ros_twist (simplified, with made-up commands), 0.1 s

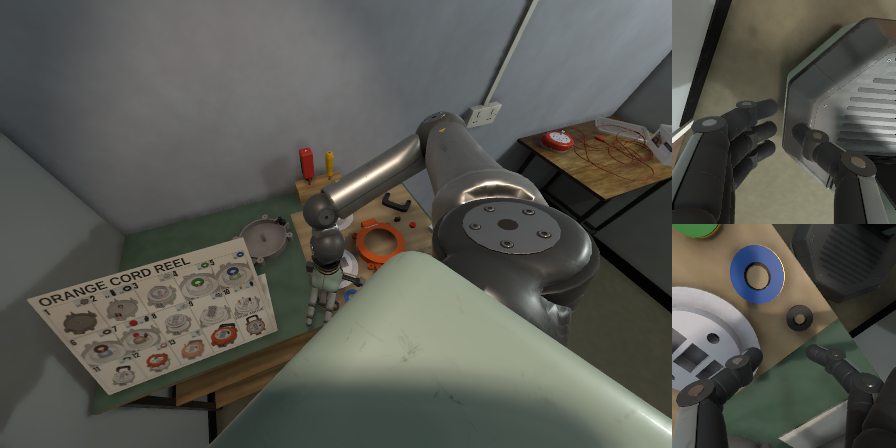R 319 -244 859, -2 4 -100, -48 88 4, 41, tips 0 -30 145, 23 103 129, 0 28 147, -23 102 129. L 121 283 435, 1 -1 -100, 1 -100 1, 13, tips 0 17 145, 23 -15 147, 0 -15 147, -23 -15 147. Base. Head -46 52. Camera 105 -54 1538, 43 -44 -79, -72 -70 0

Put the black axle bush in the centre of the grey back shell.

right_twist: {linear: {x: -0.091, y: 0.020, z: -0.034}, angular: {x: -0.01, y: 0.00, z: 0.31}}
right_gripper: {position: 0.040}
right_thumb: {thumb_x: 0.000, thumb_y: 0.000, thumb_z: 0.000}
right_index: {index_x: 0.000, index_y: 0.000, index_z: 0.000}
right_middle: {middle_x: 0.000, middle_y: 0.000, middle_z: 0.000}
right_ring: {ring_x: 0.000, ring_y: 0.000, ring_z: 0.000}
left_twist: {linear: {x: 0.000, y: 0.000, z: 0.000}, angular: {x: 0.00, y: 0.00, z: 0.00}}
left_gripper: {position: 0.014}
left_thumb: {thumb_x: 0.000, thumb_y: 0.000, thumb_z: 0.000}
left_index: {index_x: 0.000, index_y: 0.000, index_z: 0.000}
left_middle: {middle_x: 0.000, middle_y: 0.000, middle_z: 0.000}
left_ring: {ring_x: 0.000, ring_y: 0.000, ring_z: 0.000}
cmd_vel: {linear: {x: 0.000, y: 0.000}, angular: {z: 0.00}}
head: {pan: 0.00, tilt: 0.00}
